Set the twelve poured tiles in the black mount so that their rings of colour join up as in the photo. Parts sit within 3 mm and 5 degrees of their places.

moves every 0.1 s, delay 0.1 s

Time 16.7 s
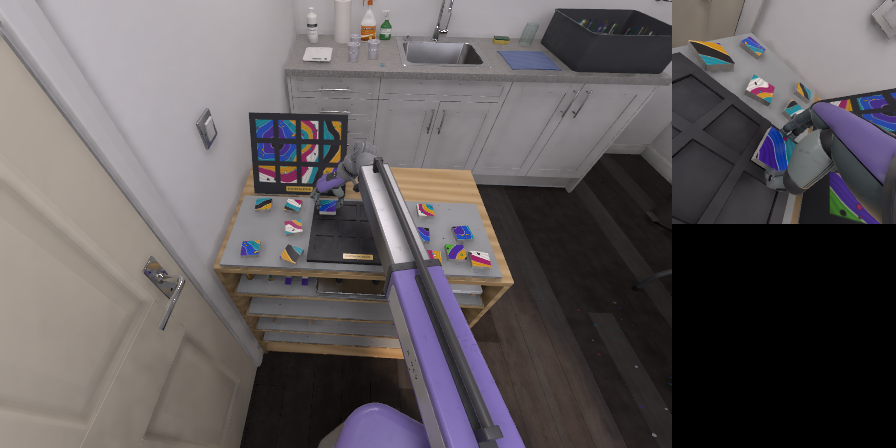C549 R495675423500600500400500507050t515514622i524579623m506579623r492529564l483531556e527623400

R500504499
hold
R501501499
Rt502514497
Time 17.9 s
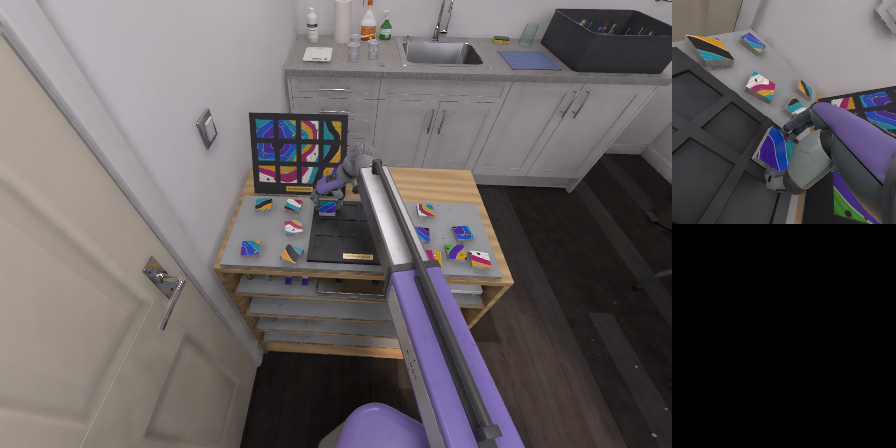C549 R495677424500600500400500508052t515513622i523581623m506581623r492529564l483531557e526625400

Rt500494500i500505500m500505500r500500501
Rt500493500i500506500m500506500r500500505l500500506
Rt500493500i500504500m500506500r499501510l500500509
Rm500504500l500501510
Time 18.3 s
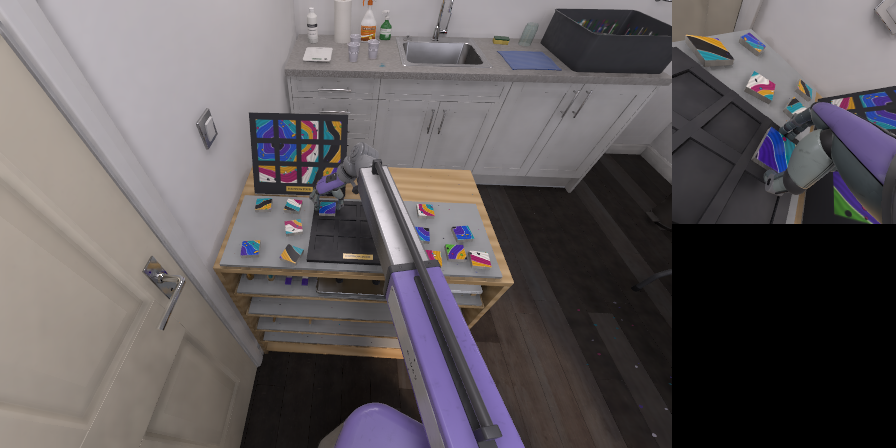C549 R495677424500600500400500508062t515509622i524586623m506586623r492529568l483531560e526625400

R501497499t500499500m500501500r499502508l500501509
R501492499t500504500i500499500m500498500
R500486499t500511500i500496501m500494500r500500499l500500501
R500482498t501516499i500493500m500491499r500499496l501499496
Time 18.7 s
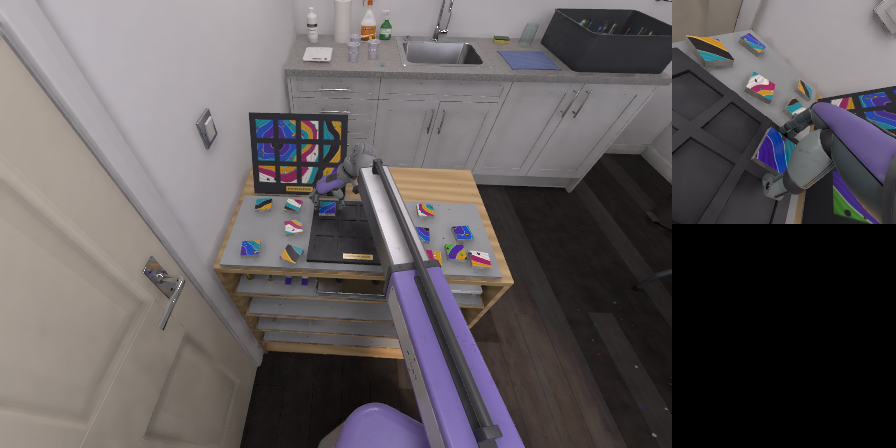C549 R495676424500600500400500508064t515507622i524586623m506587623r491531578l482532569e526624400

R497483499500503500500t500499500i500501500m500501500r500501500l500501502
R492487500500507501500r500501502l500501502
R480492502500515501500
R465496503500526500500l500500502
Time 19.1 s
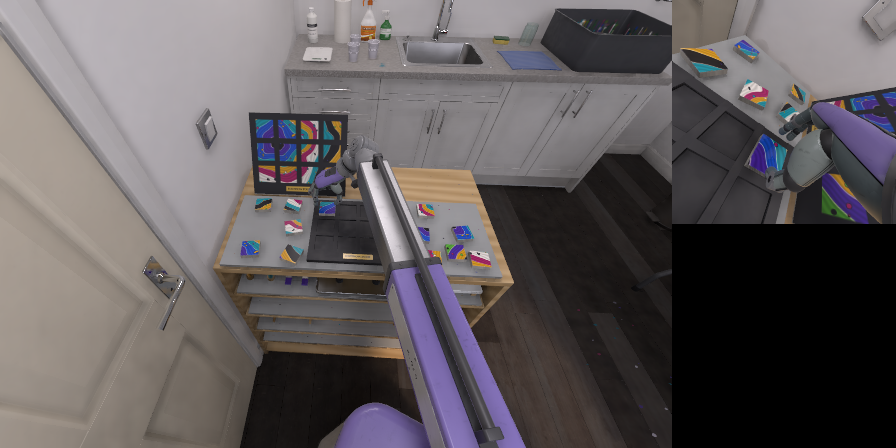C549 R493670424500600500401500512056t515513622i524585623m506584623r491531578l482532569e525620399

R453498504500534500500
R449498504501538500500
R447498504501540500500
R447498504501540500500
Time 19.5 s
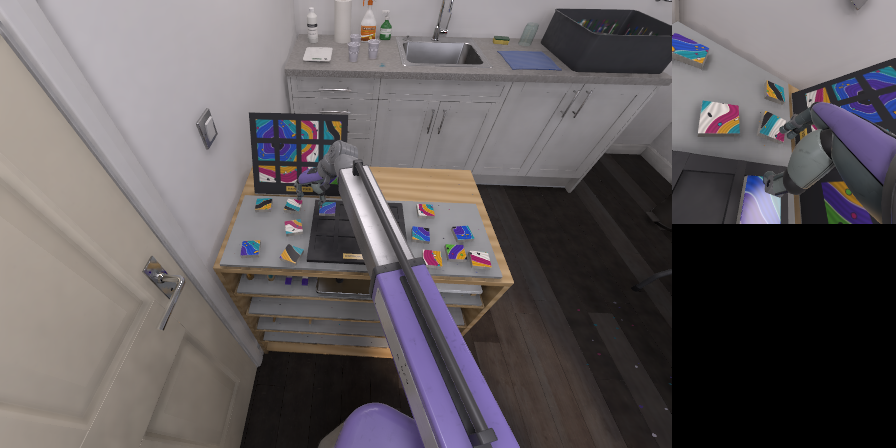C549 R478670426500600499413501550061t515509622i524586623m506586623r491532579l482532570e510619391

R446499505501540500500
R447499505502540500500
R449499505502538500500
R452500504502535500500
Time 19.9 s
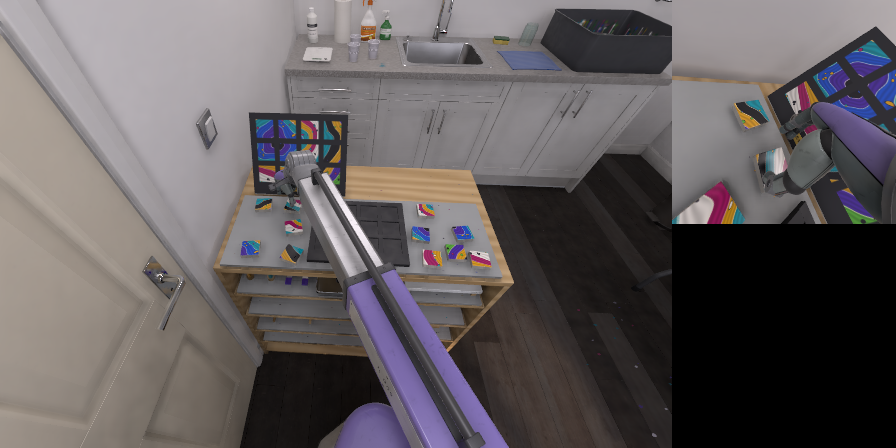C549 R458670428500600499451501587061t515509622i524586623m506586623r491532579l482532570e485619383

R460502504501529500500
R470504502501523500500
R480506501501516500500
R489507500501509500500
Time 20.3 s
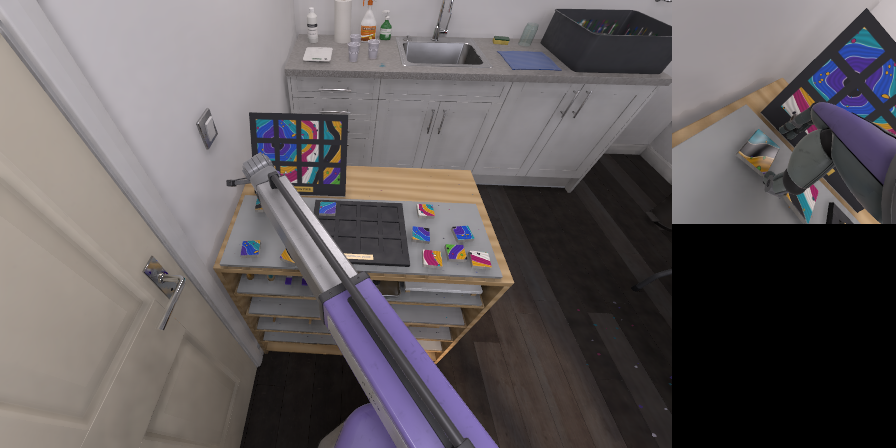C549 R442670430500600500489500599061t515509622i524586623m506586623r491532579l482532570e462620381

R496506500
R499504500
hold
hold
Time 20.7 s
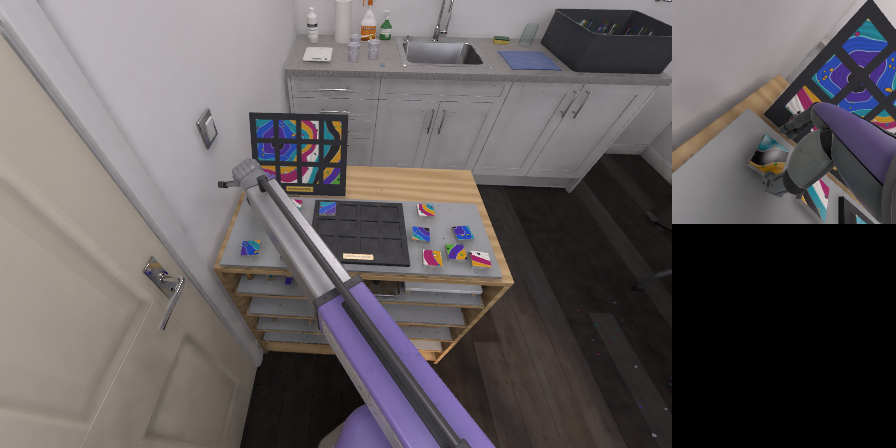C549 R439673430500600501497499600061t515509622i524586623m506586623r491532579l482532570e457622381

hold
hold
R501504499
R502508499
R502512499
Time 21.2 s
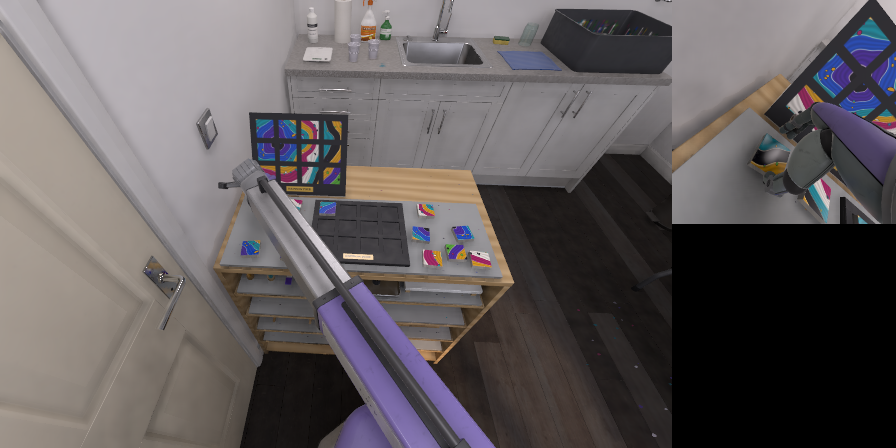C549 R439675430500600501497499600061t515509622i524586623m506586623r491532579l482532570e457623381

R502511499
R501509499
R500504499
R500501499
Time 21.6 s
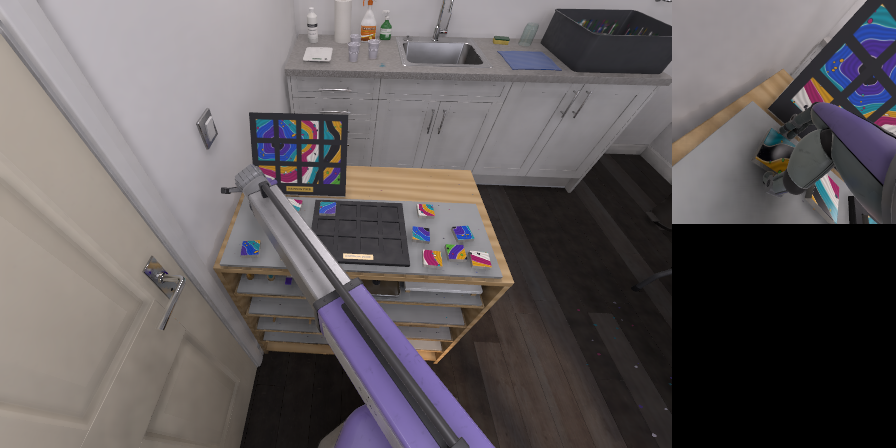C549 R439679430500600501497499600061t515509622i524586623m506586623r491532579l482532570e458627381

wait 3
Rt500503500i500499500m500497500
Rt500505500i500497500m500495500
Rm500495500
Ri500498500m500495500
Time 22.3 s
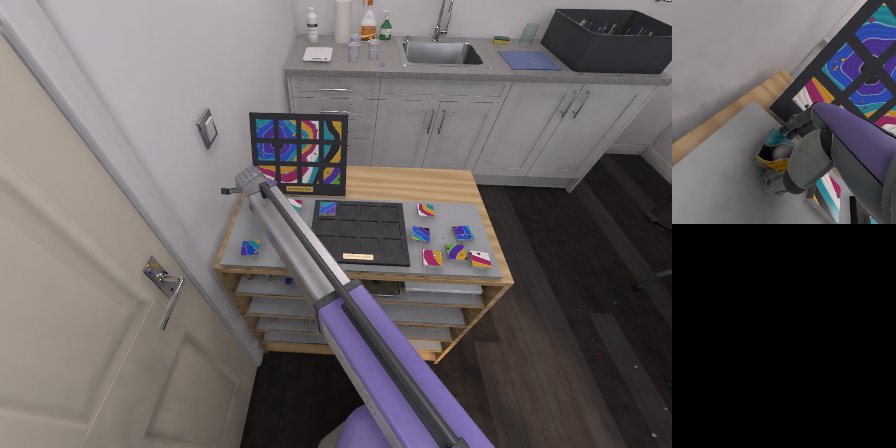C549 R439679430500600501497499600057t515511622i523585623m506584623r491532579l482532570e458627381

Rt500502500i500498500m500495500
Rt500497500i500498500m500501500
Rm500501500
Ri500498500
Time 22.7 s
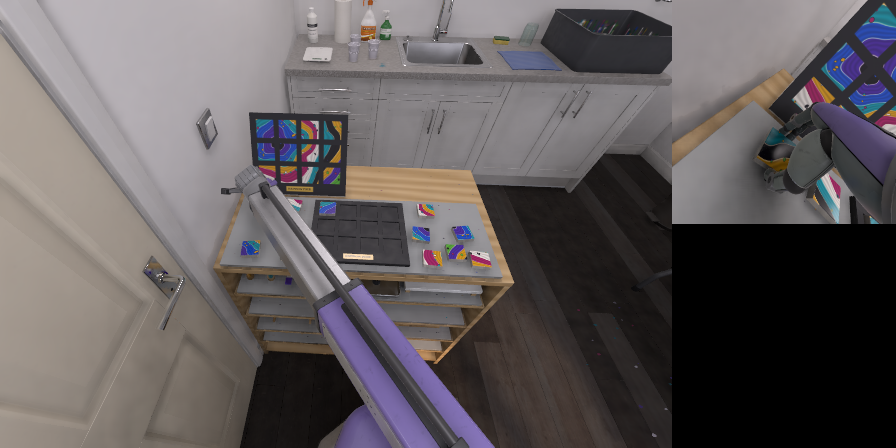C549 R439679430500600501497499600053t515512622i523582623m506581623r491532579l482532570e458627381

hold
Ri500498500
hold
hold
Ri500499500
